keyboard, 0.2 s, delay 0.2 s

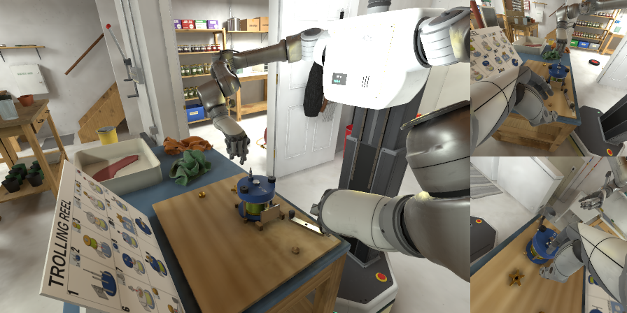R -9 332 689, 0 100 -1, 62 0 -79, 21, tips 14 25 134, 16 77 136, 6 47 81, -11 44 71. L 193 285 316, 36 76 54, 83 0 -55, 36, tips 14 -25 134, 26 -76 135, 7 -76 136, -11 -43 71. Base. Camera 498, -2 43 90, 100 4 0

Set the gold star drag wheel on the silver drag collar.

R> a5 f34 w7 q1
